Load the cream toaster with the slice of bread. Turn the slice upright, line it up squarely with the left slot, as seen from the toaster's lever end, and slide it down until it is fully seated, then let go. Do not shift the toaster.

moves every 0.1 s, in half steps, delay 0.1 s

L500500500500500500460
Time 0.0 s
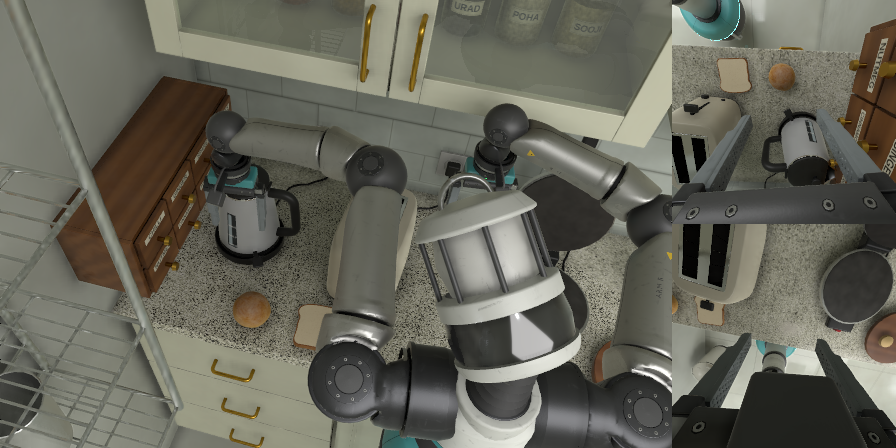C550 R576706425499600500599501488080e629655384 L463717427500600500401500512080e523648396

L497494493495502502460
L491486480489506505460
L484476465482512508460
L482468455474514510460
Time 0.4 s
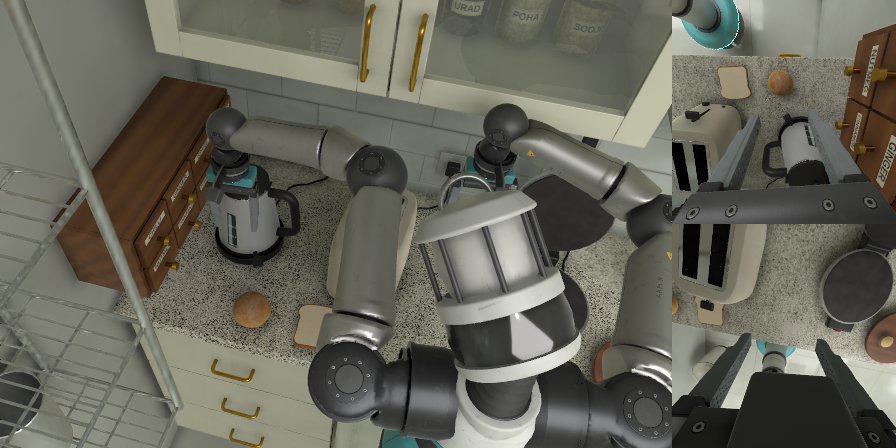C550 R576706425499600500599501488080e629655384 L461714423497600493401498516050e523648396

L478462451470516511466
L476460447468516512500
L476458447466516513500
L477454449466514513500
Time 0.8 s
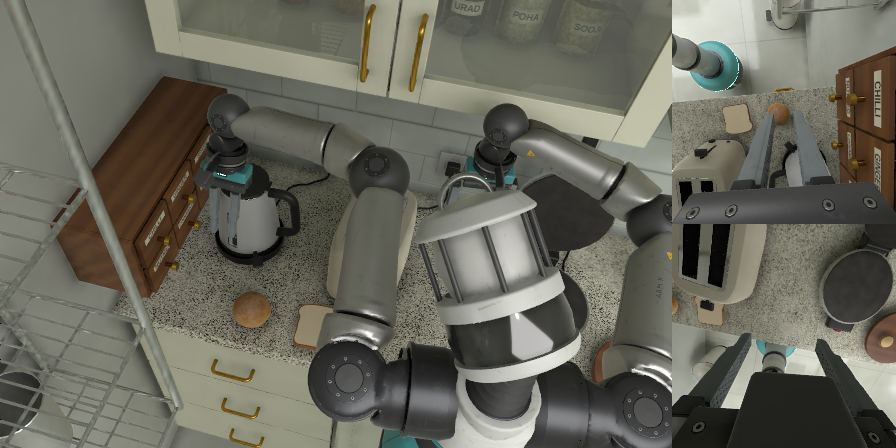C550 R576706425499600500599501488080e629655384 L457706412486595471404495529015e524649396

L473454451466514513500
L472456451466514513500
L471456454466514513500e505510502
L471456456465512514500e504506500
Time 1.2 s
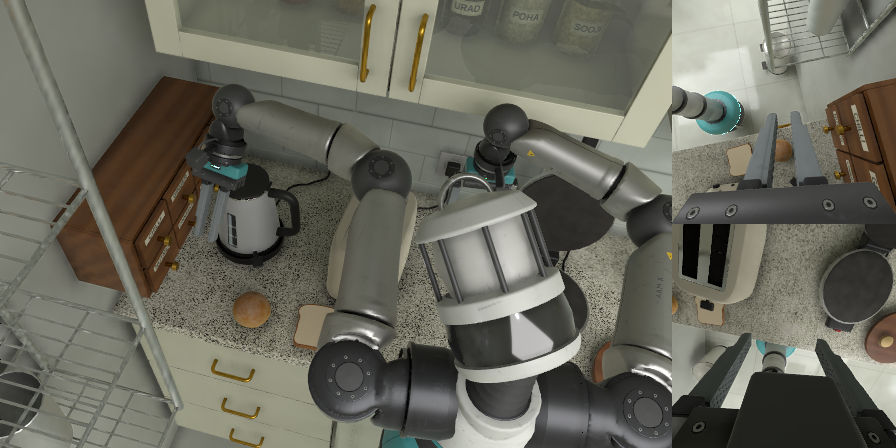C550 R576706425499600500599501488080e629655384 L452697403475585453408494539016e525650397

L470458458465512514500e503514503
L468460462466512513500
L465462465466512513500
L466464469466512513500
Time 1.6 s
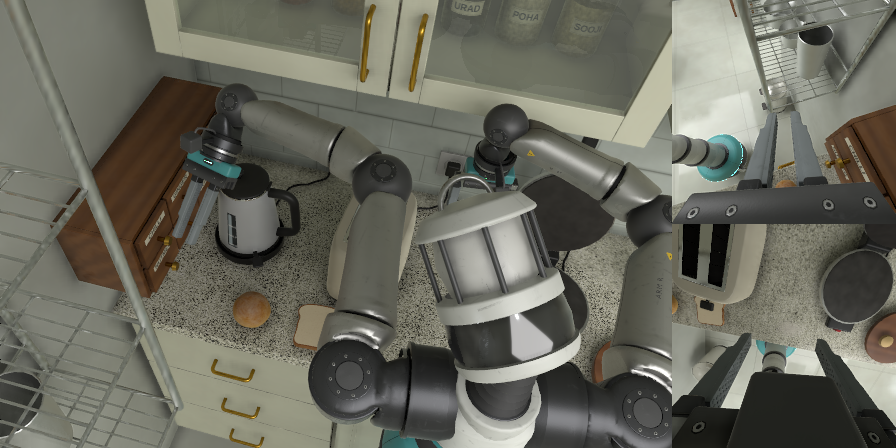C550 R576706425499600500599501488080e629656384 L444687393461565435413497549016e526654398

L468466473465512514500
L468468477465512514500
L469468479466512513500
L470468483466512513500
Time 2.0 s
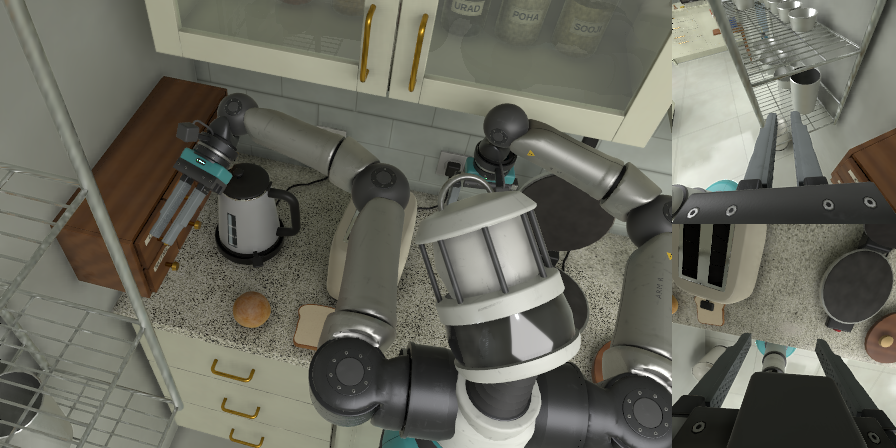C550 R576706425499600500599501488080e629656384 L437680388450543425418503556016e526661399

L473468488465512514500
L474470492465510514500e502532504
L476470495465510514500
L477470497466510511500
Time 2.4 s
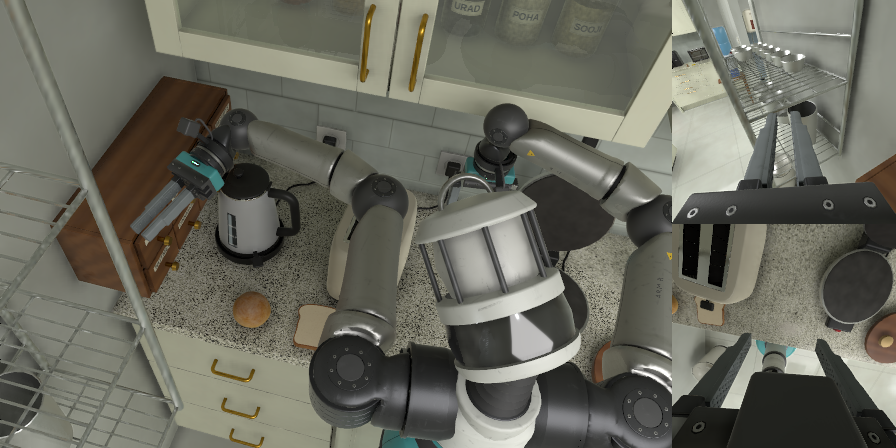C550 R576706425499600500599501488080e629656384 L432673386441517421422511561016e527668400

L481468502466508511500
L485468505465508514500
L486468508465510514500
L489468509465508514500
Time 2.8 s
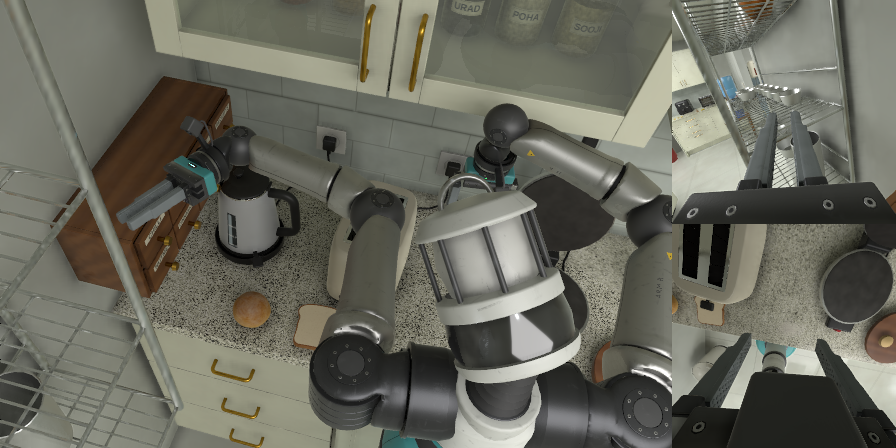C550 R576707425499600500599501488080e629656384 L428666386435491424424520562016e527677400

L490468511465508514500
L490470513466508511500
L494470516464508512500e504536494
L497472517465508514500
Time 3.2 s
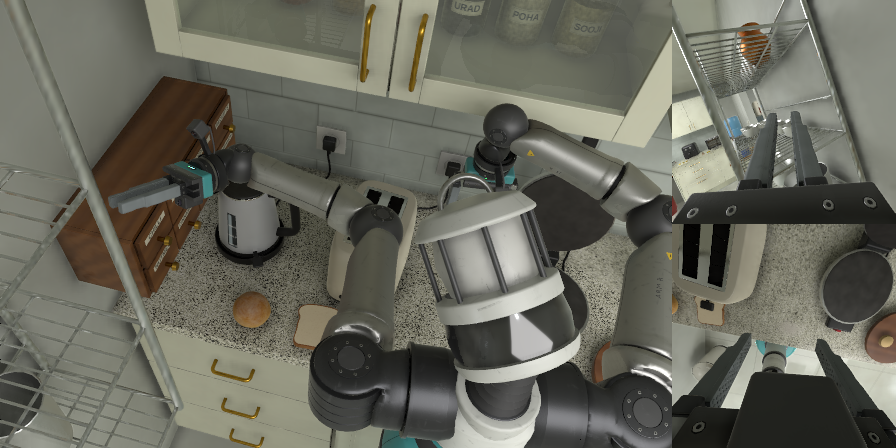C550 R576706425499600500599501488080e629655384 L426659389433466434425530560016e527686399

L498474521465508514500
L501476522464508512500
L502478523464508512500
L504478524466508511500
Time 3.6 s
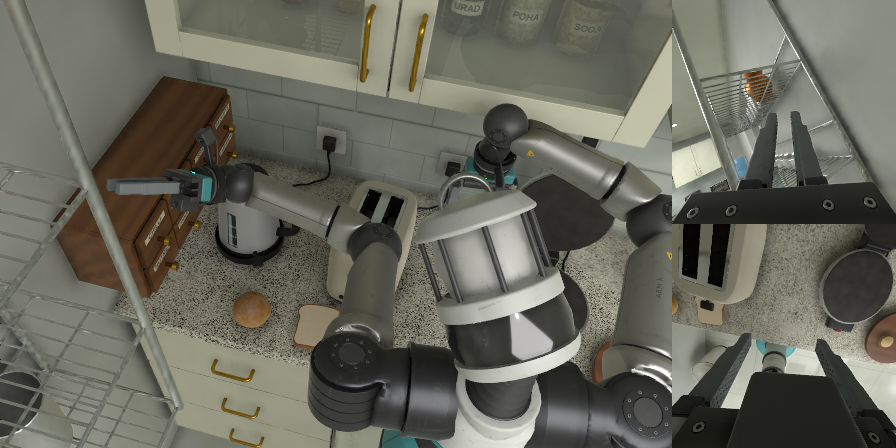C550 R576707425499600500599501488080e629655384 L427654394434444450426538555016e528695396

L504480524465508509500
L506482528463508510500
L507486530463508510500
L508490532462508508500e501544478
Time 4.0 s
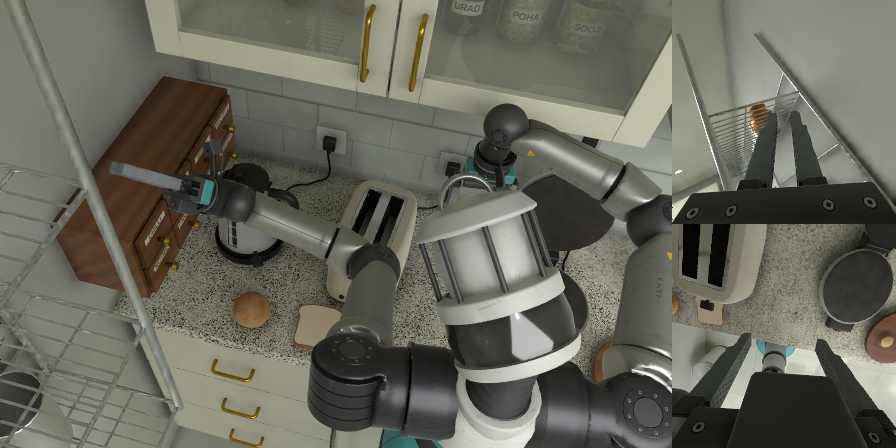C550 R576706425499600500599501488080e629655384 L428650400436429471426547548016e528706392

L510492533464508507500
L513496534464508507500
L516500535463508506500
L516502537463508506500
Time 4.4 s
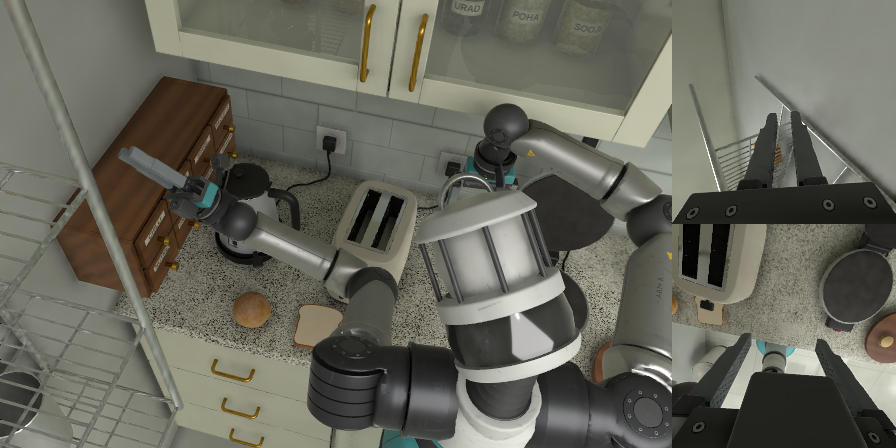C550 R576706425499600500599501488080e629655384 L430648406439421492426554539016e528713388

L522506539462506504500
L524508540462506504500
L527512541462506504500
L529516540462506504500
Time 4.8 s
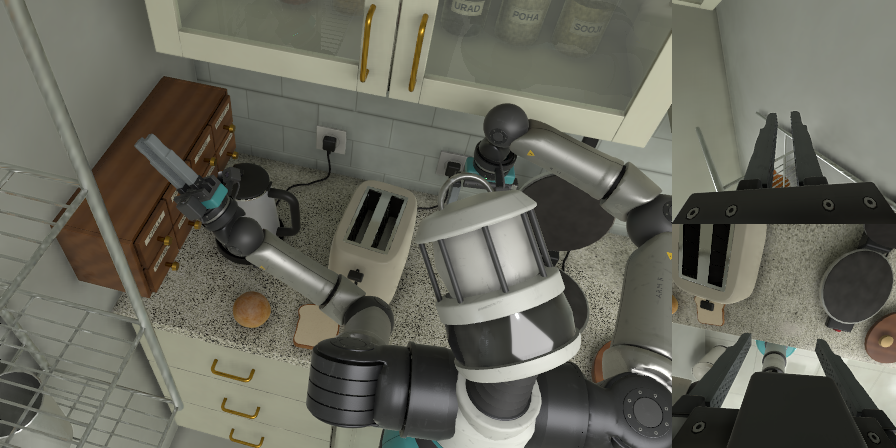C550 R576706425499600500599501488080e629655384 L436650415441421520426562525016e526726377

L534522542460506505500
L538524542463504506500
L543528542463504506500
L546532543463504506500
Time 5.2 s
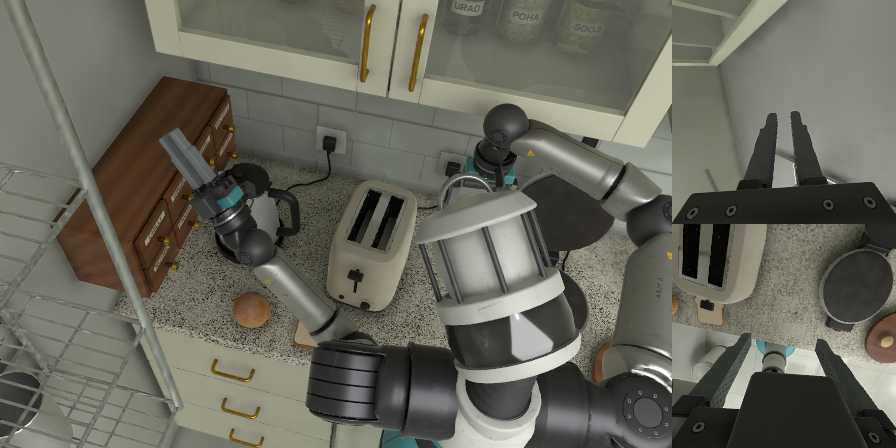C550 R576706425499600500599501488080e629655384 L444655425445429543424564510016e520737364

L549538541463504506500
L554544542461504506500
L557550540461504506500e437522434
L559554539463504506500e442514443
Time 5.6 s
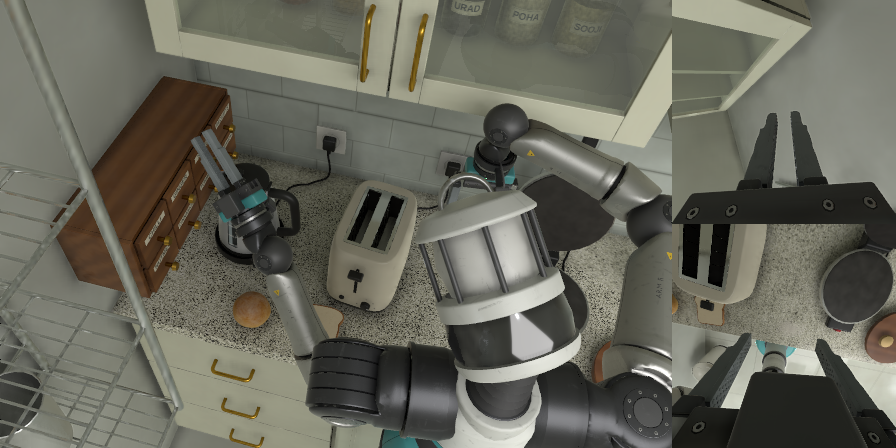C550 R576707425499600500599501488080e629656384 L456665434449442563422562494016e509743350

L561558538463506506500e451506454
L565562537461506506500e459502463
L560560532464506507500e468500473
L551552525470506507500e475498483
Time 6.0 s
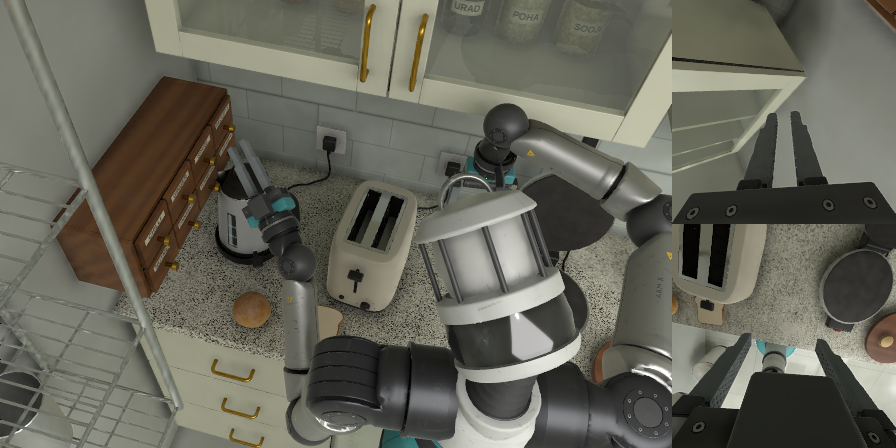C550 R576706425499600500599501488080e629655384 L468676441454457577419556482016e502744343

L539540520477504504500e483498490
L525526513486504502500e488498497
L514514507492502501500
hold
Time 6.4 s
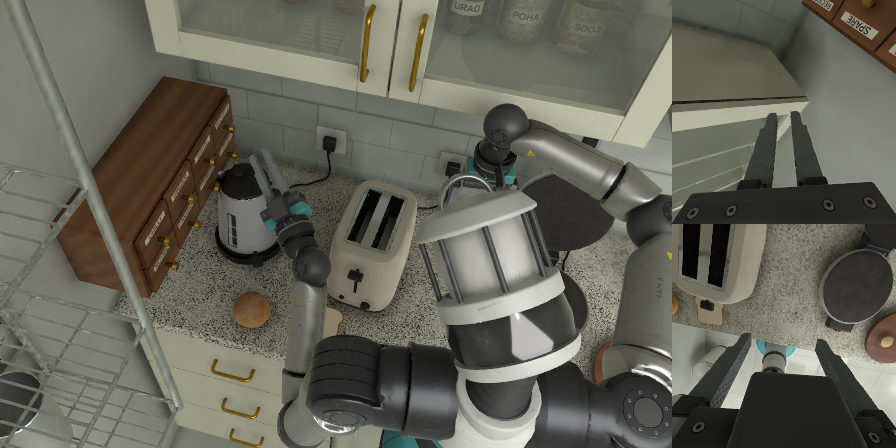C550 R576707425499600500599501488080e629656384 L475684444457468585417550477016e498744340

hold
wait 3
L498498501
hold
hold
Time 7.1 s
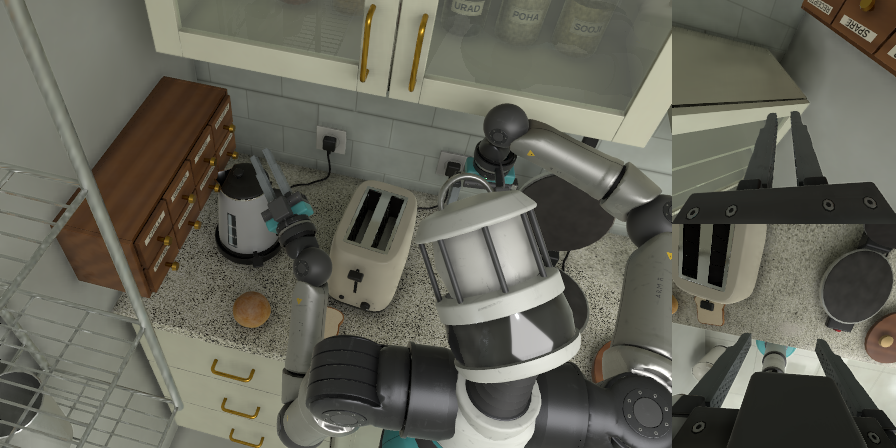C550 R576706425499600500599501488080e629656384 L475684445457468585417550477016e498744340

hold
L512516503492502501500
L525532506482504504500
L534544507475506503500
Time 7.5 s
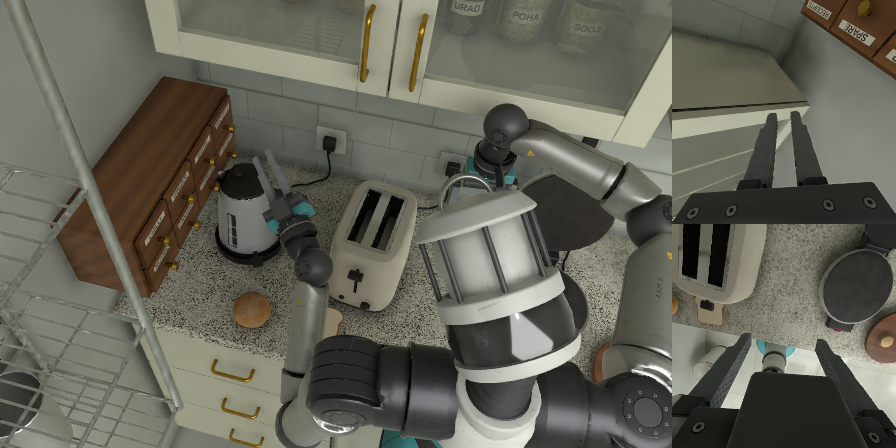C550 R576706425499600500599501488080e629656384 L478687445459473587416547475016e497744339

L539552509471508504500
L544558511468510506500e472492495
L547562512465510505500e475492503
L548564509463510506500e483494510
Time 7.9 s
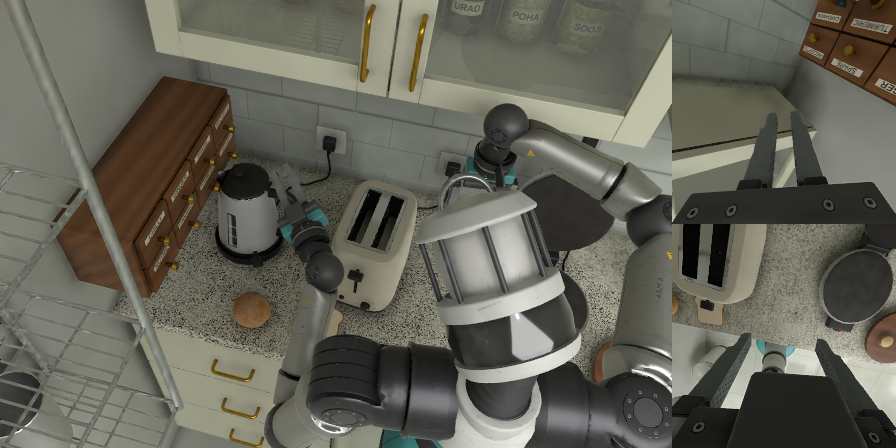C550 R576706425499600500599501488080e629655384 L487699447465493593412538470016e492743338

L548564509465510505500e490494513
L544564506465510505500e491494515
L536564502465510505500e490494513
L525568491465512505500e481492502
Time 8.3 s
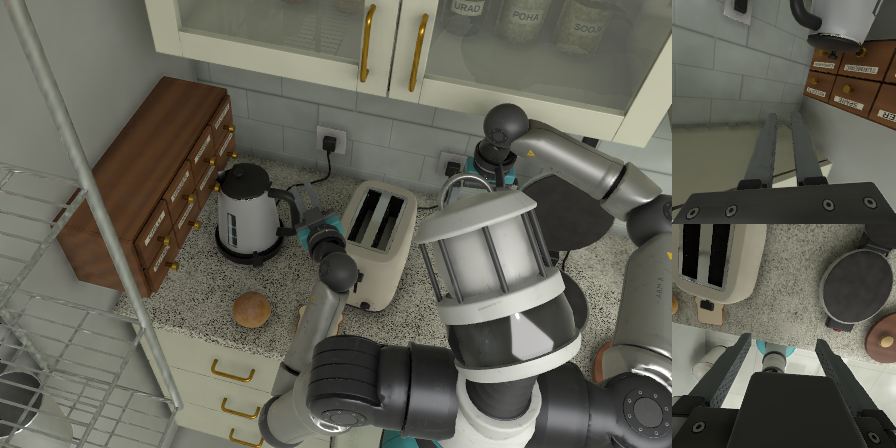C550 R576707425499600500599501488080e629656384 L496713448472517594409526468016e490742341

L512568484465514505500e469490490
L499570474468514506500e457486478
L489570466468516506500
L483572462468516506500
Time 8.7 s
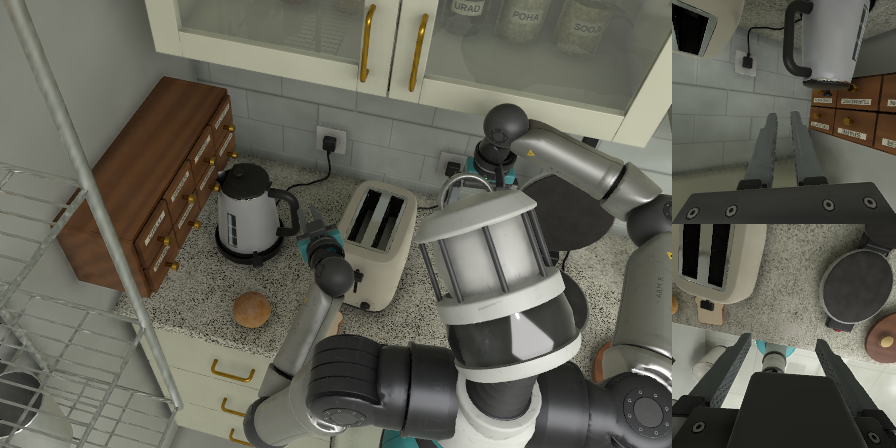C550 R576707425499600500599501488080e629655384 L497728443480539590405514473016e482739337

L482572460468516506500
L483572462468516506500
L485572463468518506500
L493576466469518505500
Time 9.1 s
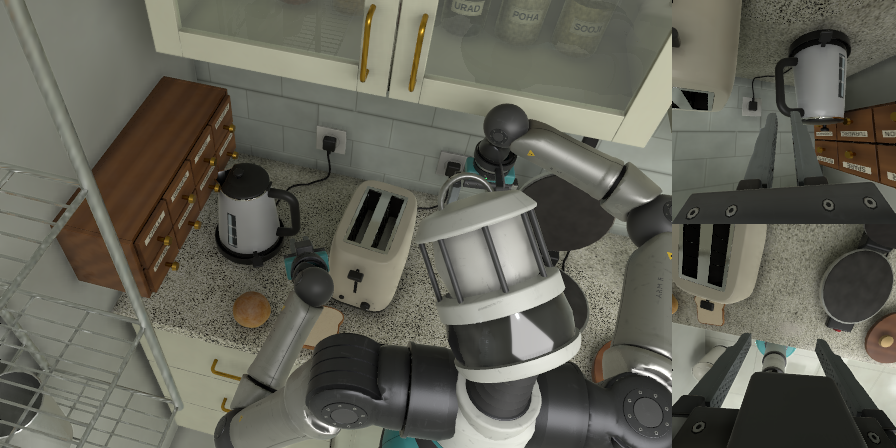C550 R576707425499600500599501488080e629655384 L493744434489558580401504483016e472733330

L504580470469520503500
L516584477470522502500
L527584486472524501500
L535586491472524501500
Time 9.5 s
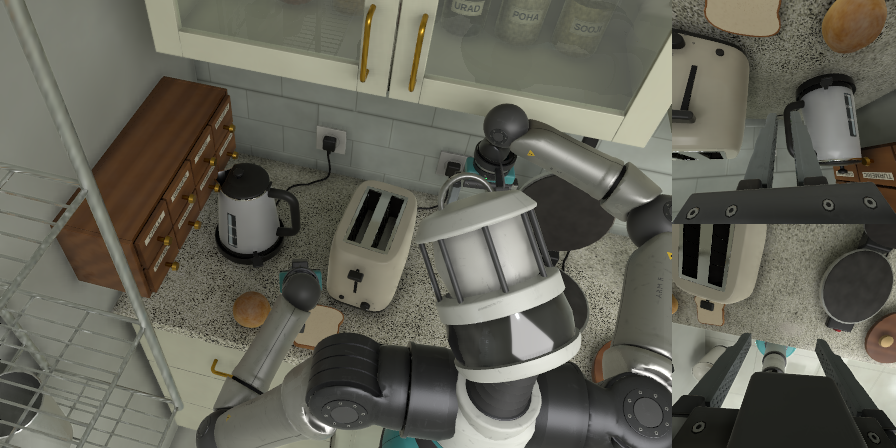C550 R576706425499600500599501488080e629655384 L496762429499574567400500499016e468730330

L537584494475522503500
L533578501481518502500
L526572508485514500500
L515558515491508500500
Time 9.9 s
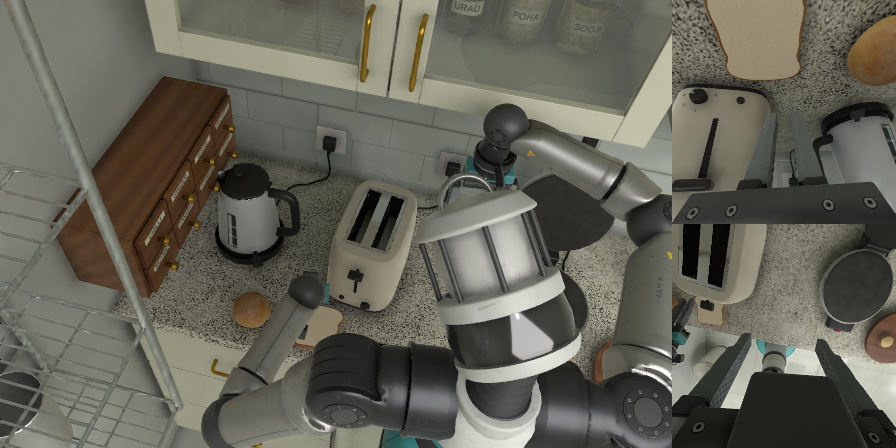C550 R576706425499600500599501488080e629655384 L503779429506584554401499513016e470732336

L510546517496504500500
L506530513
L502516510
L502508504
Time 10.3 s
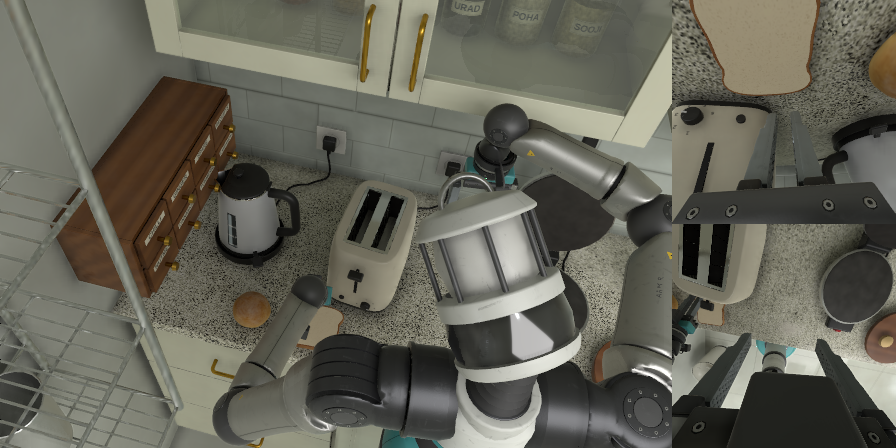C550 R576706425499600500599501488080e629655384 L504786432507585552401500514016e473733339

L501502502
hold
hold
L502512504
L506524508
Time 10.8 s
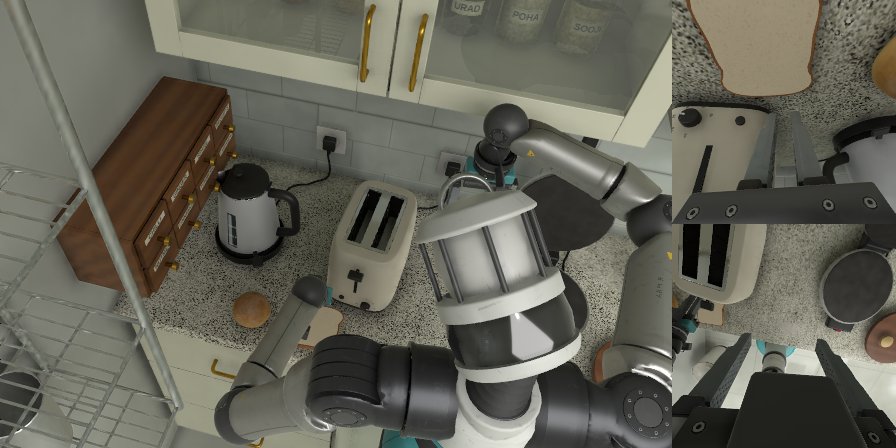C550 R576706425499600500599501488080e629655384 L504787433507585553401500514016e474734339

L507534510
L508536512
L507532506
L506520499500502500500
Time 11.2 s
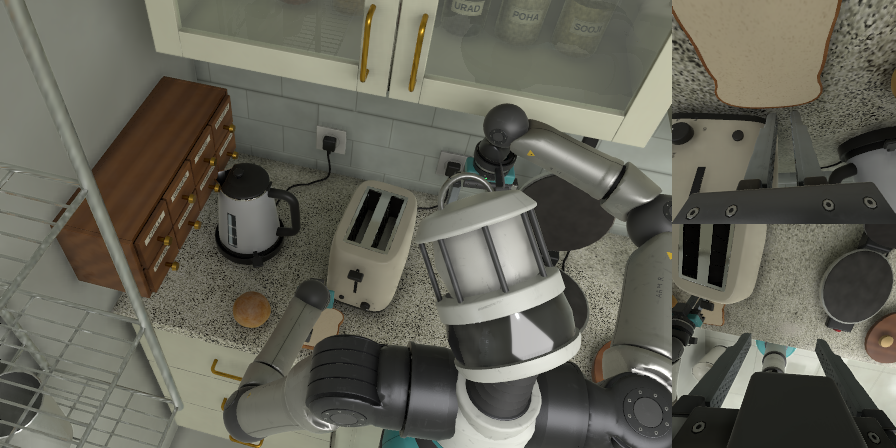C550 R576707425499600500599501488080e629655384 L506794435507585553401500514016e477736341

L502510486
L501504473500502500500
L500500465500504500500
L499500459
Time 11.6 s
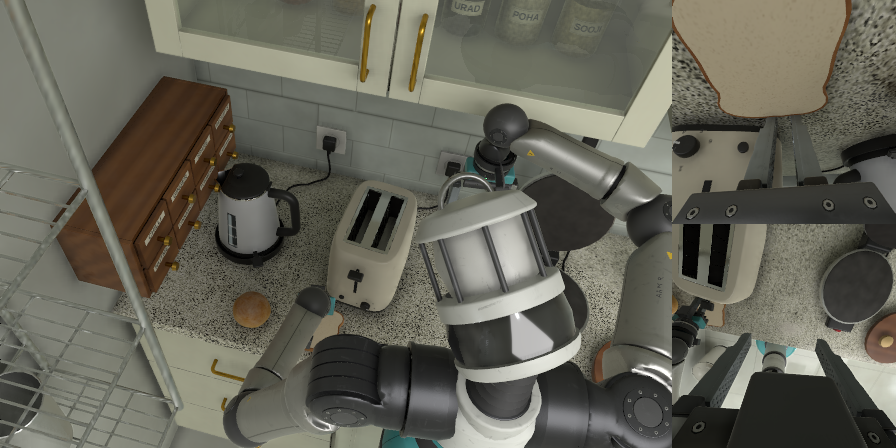C550 R576706425499600500599501488080e629655384 L506796431508585552401500516016e477736339

L499500459500504500500
L499502459500504500500
L500502461500504500500
L498500461500504500500
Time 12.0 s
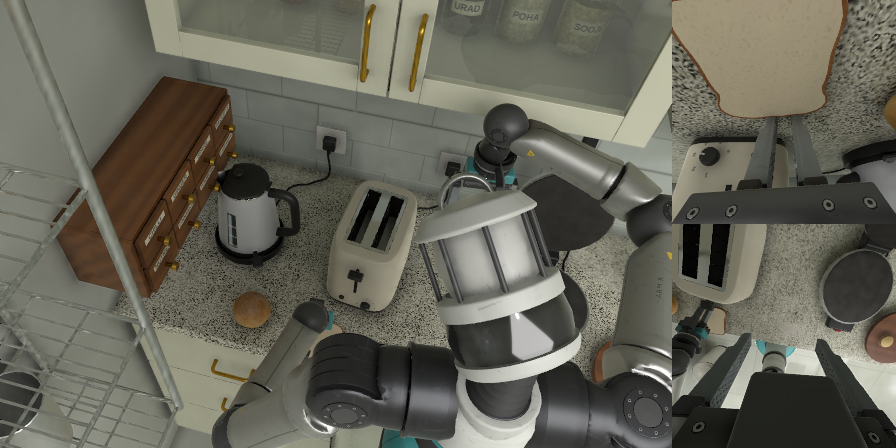C550 R576706425499600500599501488080e629655384 L506796421510585552402500519016e472734330

L499498468500504500500
L501494478
L501482493
L501470502
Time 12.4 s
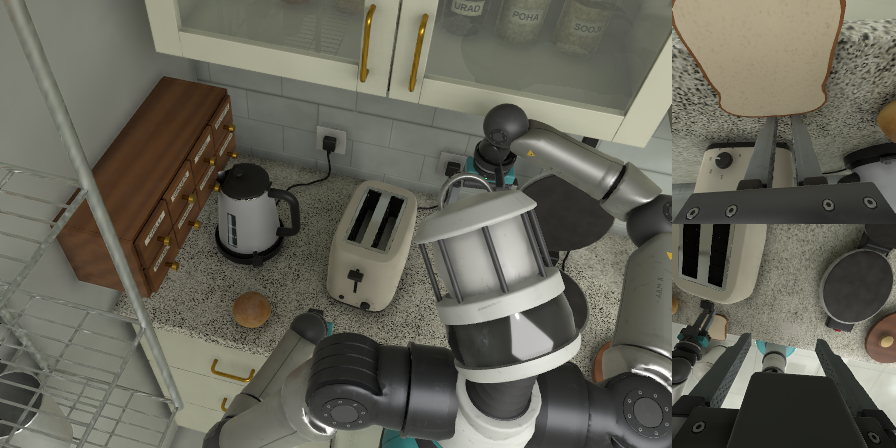C550 R576706425499600500599501488080e629655384 L506794416511585552402500521016e470732326

L502468505
L502472505
L502484504
hold
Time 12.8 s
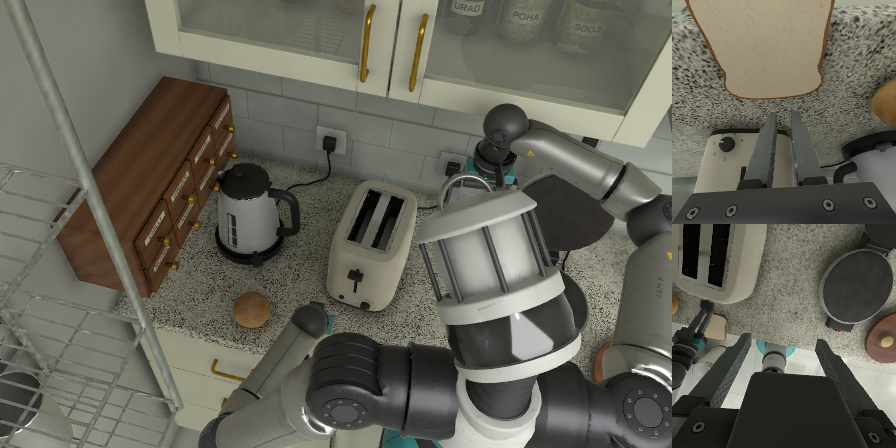C550 R576706425499600500599501488080e629655384 L507788417511585552402500521016e469731327

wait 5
L501500502
hold
hold
hold
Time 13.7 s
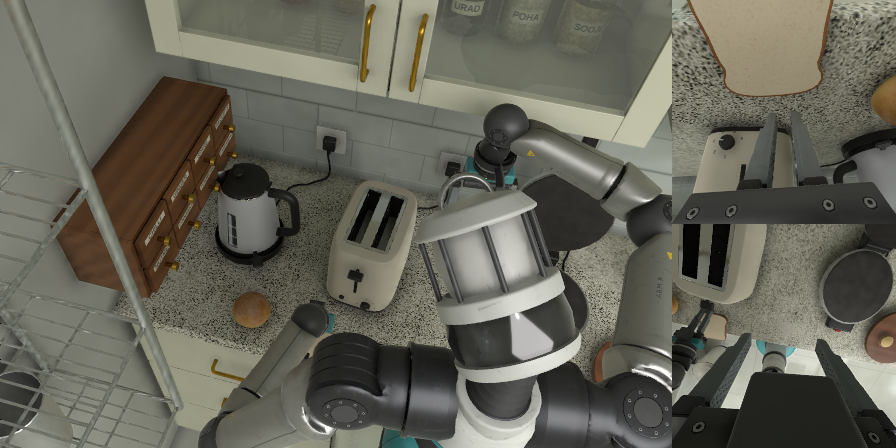C550 R576706425499600500599501488080e629655384 L507788417511585552402500521016e469731327

L493500485502502510534
L487498471503502521500
L481494458504502529500
L479492453507502534500
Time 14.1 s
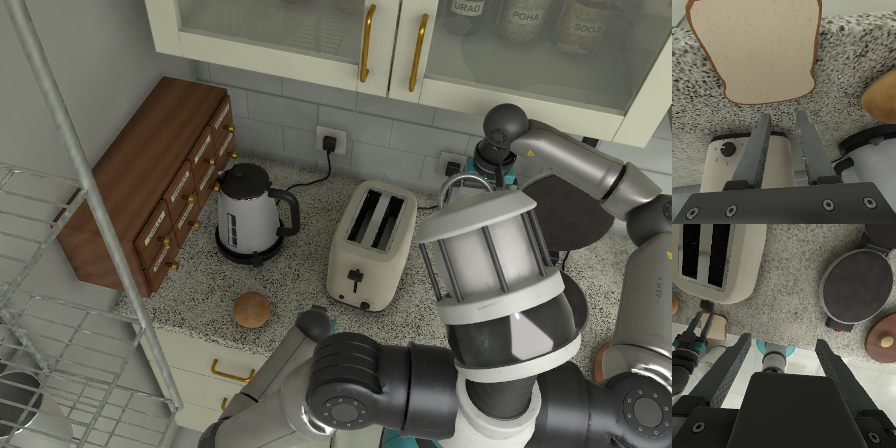C550 R576706425499600500599501488080e629655384 L504788412501584554403487522039e469731323

L479492448507502536500
L478490446508502538500
L475490445508504538500e504494459
L475490445506504539500e504492461
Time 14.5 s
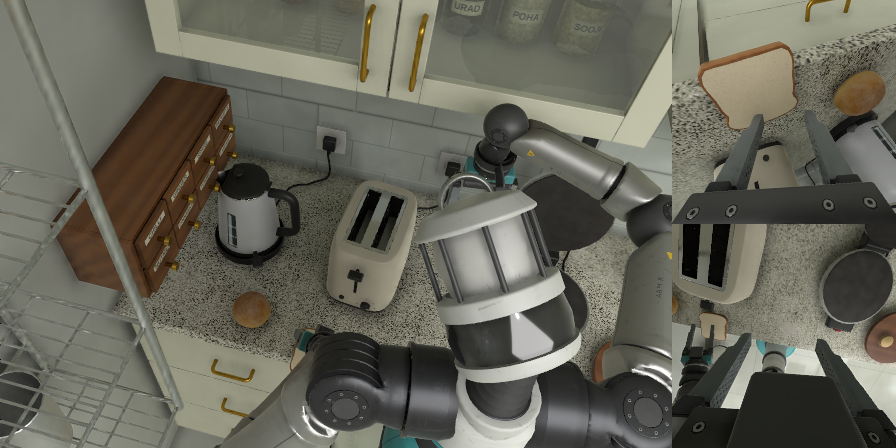C550 R576707425499600500599501488080e629656384 L499786401480578559411460523050e470730313

L476488447506502539500e509494461
L477488449508502538500
L479490448509502540500
L481492452507502541500
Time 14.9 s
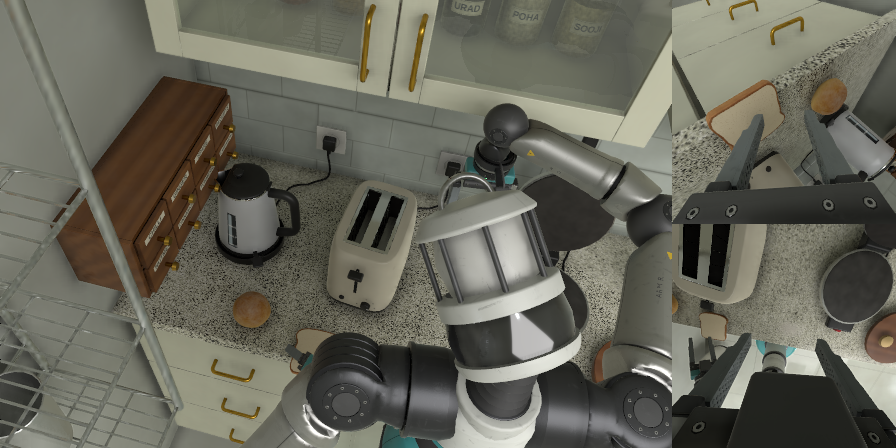C550 R576706425499600500599501488080e629655384 L494783390461567563426436521050e472729304

L487500462506500539500
L492510473504498538500
L500520485504494538500
L506526493502492539500
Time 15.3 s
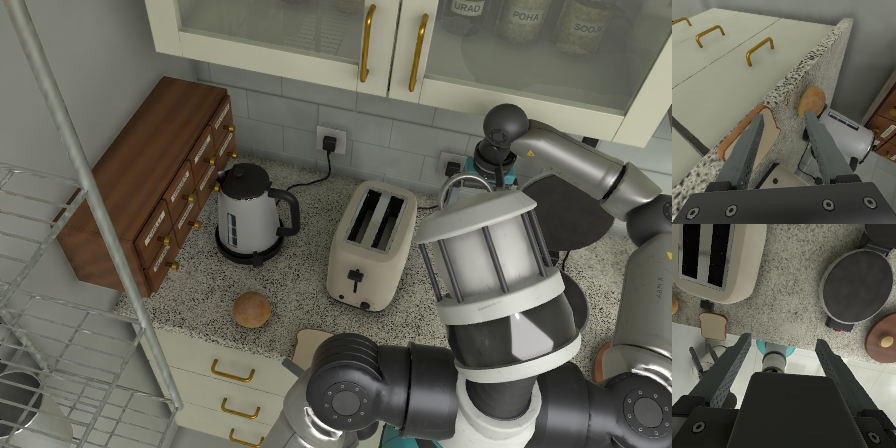C550 R576706425499600500599501488080e629655384 L493785383443551565447417518050e480733301

L507528497502492539500
L509530496502494539500
L509530496501494537500
L510530498501492537500
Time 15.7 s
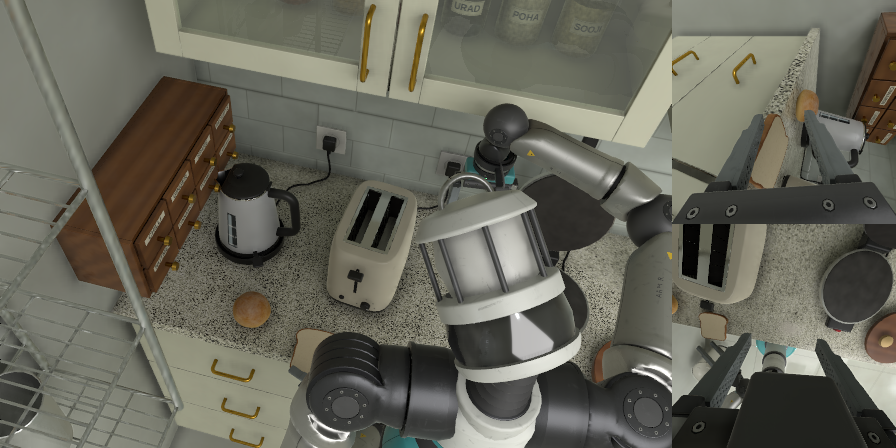C550 R576706425499600500599501488080e629655384 L494792382428531562472405514050e494740306

L509528500500492535500
L509524505500494530500
L507518516501496522500
L508512527499498513500
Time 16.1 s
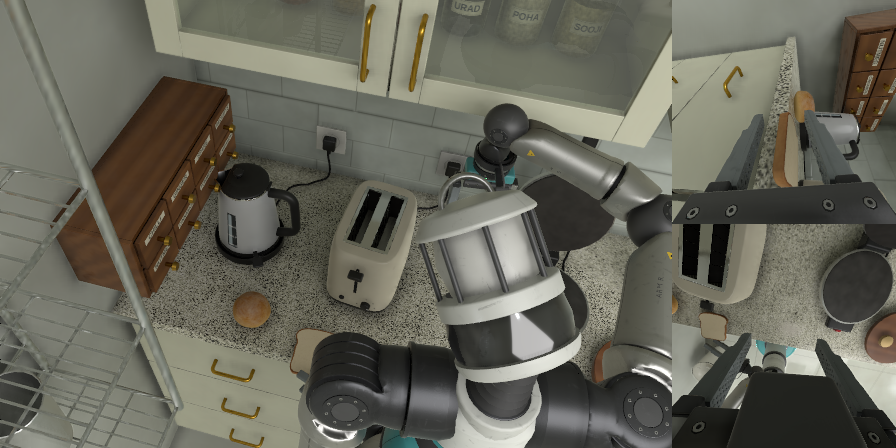C550 R576706425499600500599501488080e629655384 L496796384420512559493401512050e506745315

L504506533
L502502534500500500477
L501502526
L501502517
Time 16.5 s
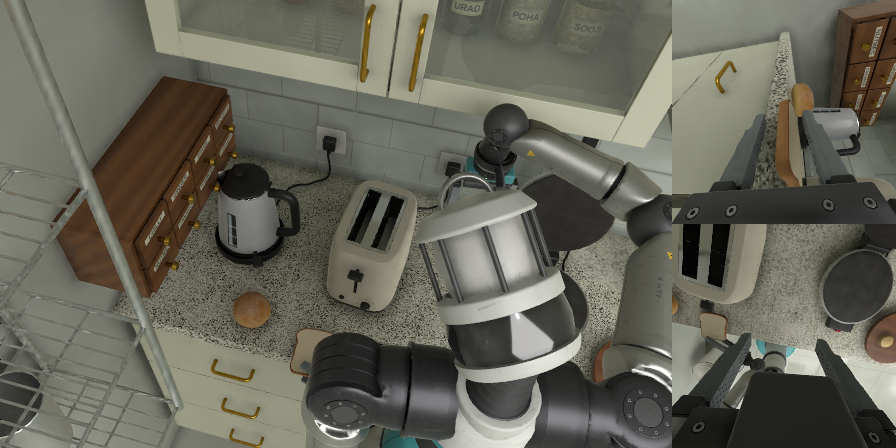C550 R576706425499600500599501488080e629655384 L497797391420510559496401511036e509746321

L501500508
hold
L500500500
hold
L498500501500500500497
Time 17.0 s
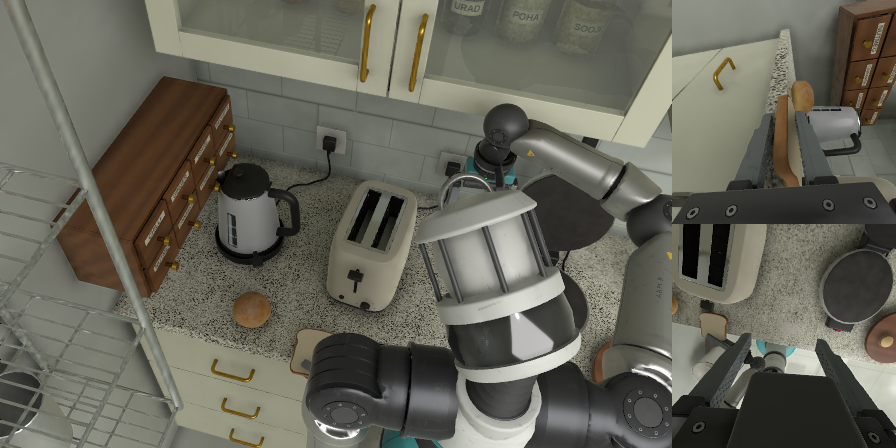C550 R576706425499600500599501488080e629655384 L497797392420511559495401512027e509746322

L499498503500500500496
L500496504
L500496504500500500497
L498496505
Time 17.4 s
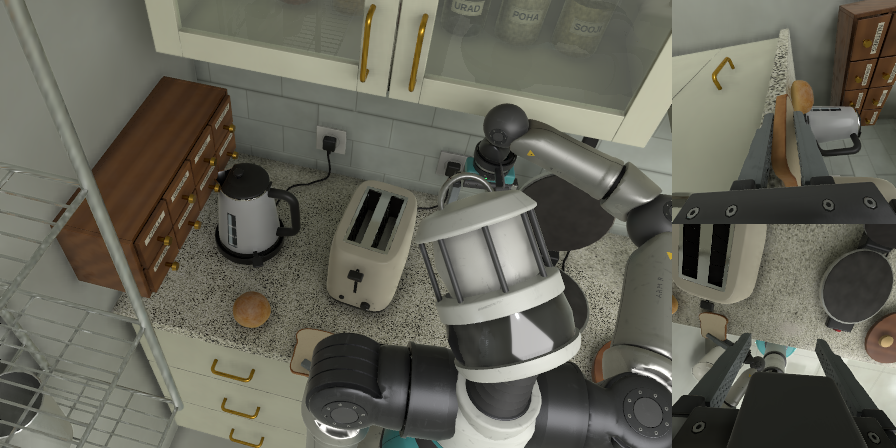C550 R576706425499600500599501488080e629655384 L497797392420511559495401512020e509746322

L499498503498500501497
hold
L500500500500500500497
hold
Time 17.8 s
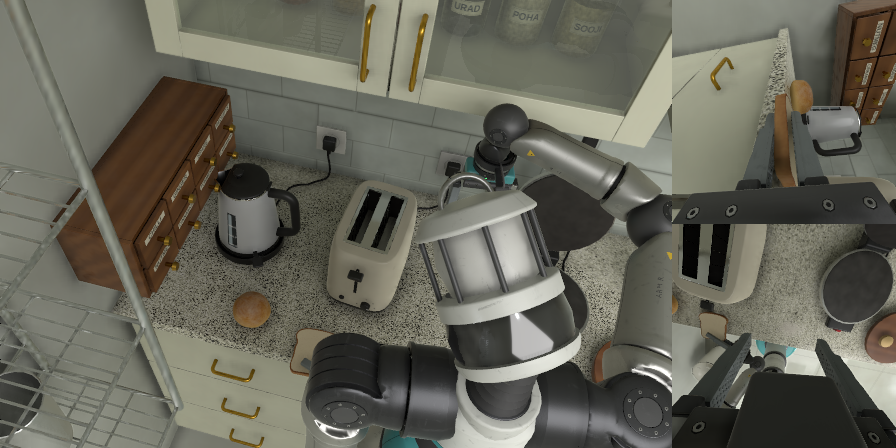C550 R576706425499600500599501488080e629655384 L497796393420511559496401512014e509746322

L500500500500500500497
hold
L500498500
L501490502492502501500
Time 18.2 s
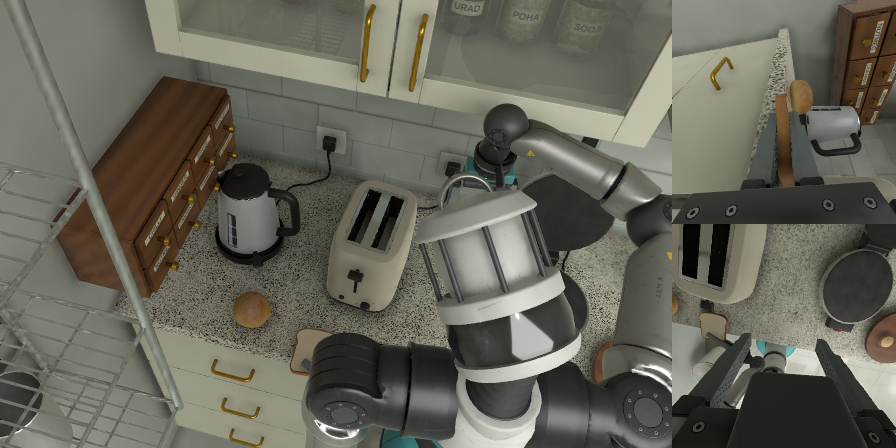C550 R576706425499600500599501488080e629655384 L497796393420511559496401512012e509746322

L500480504483502506500
L500470504474504510500
L501464506469504514500
L501462508467504515500e474496492
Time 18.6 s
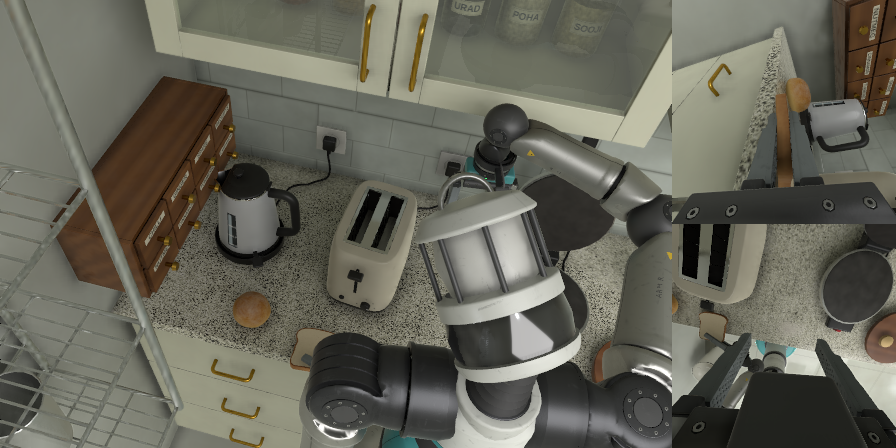C550 R576706425499600500599501488080e629655384 L497790394421516559502404529012e504745318

L502464510465504514500
L502466510465506514500
L502470510465506514500
L501472513465506514500
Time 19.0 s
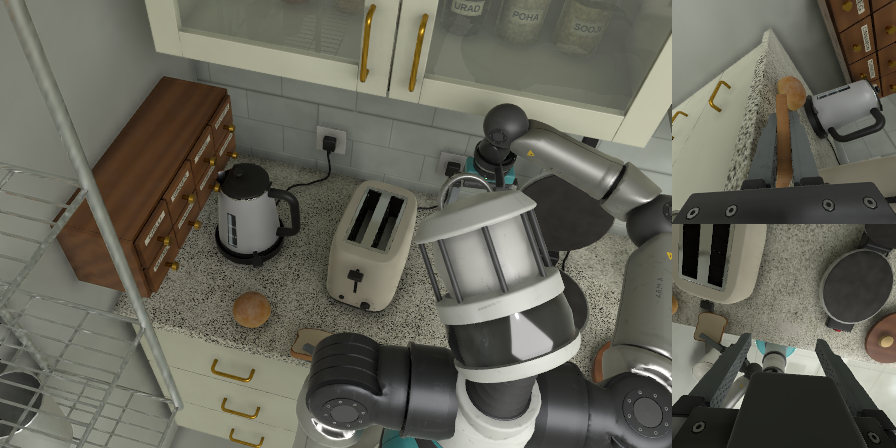C550 R576706425499600500599501488080e629656384 L498783396421524557513416553011e501745318

L503474516465504514500
L505478515467504515500
L506480517467506515500
L506480519465506514500
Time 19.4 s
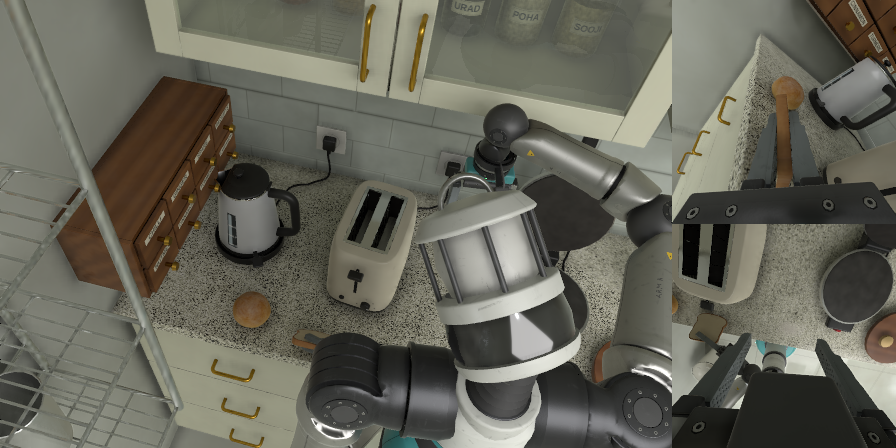C550 R576706425499600500599501488080e629656384 L498778399420530553523434571011e501745321

L506476519465506514500
L513468520469510514500e519504509
L523456522473514514500e521502502
L536438526480522513500e523502496
